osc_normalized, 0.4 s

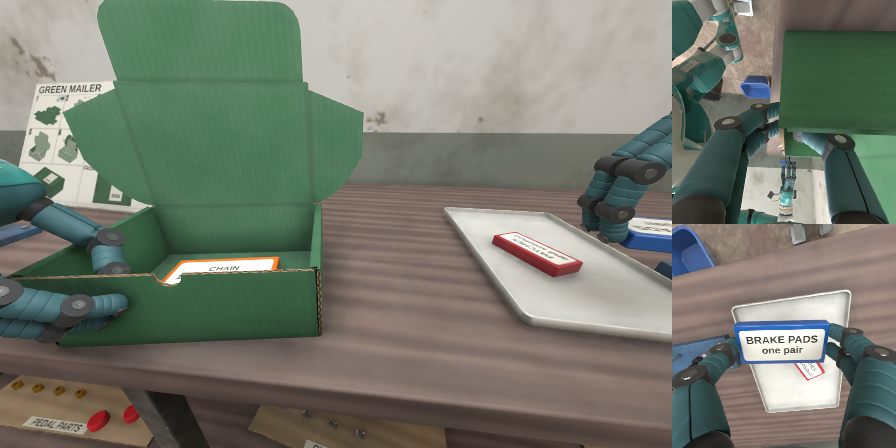R 371 -298 100, 0 0 -100, 25 97 0, 94, tips 0 -58 146, 12 53 147, -12 53 147. L 335 185 53, 0 -64 -77, 100 0 -1, 0, tips 0 7 145, 12 -7 146, -12 -6 146. Base. Head 0 25. Camera 198 0 184, 91 0 -42, 0 -100 0

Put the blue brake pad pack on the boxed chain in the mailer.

[-0.002, -0.001, 0.029, 0.000, 0.000, 0.000, -0.25, 0.000, 0.000, 0.000, 0.000, 0.000, 0.000, 0.000, 0.000, 0.000, 0.000, 0.000, 0.000, 0.000, 0.000, 0.000, 1.00, 0.000, 0.000, 0.000, 0.000, 0.000, 0.000, 0.000, 0.000, 0.000, 0.000, 0.000, 0.000, 0.000, 0.000]
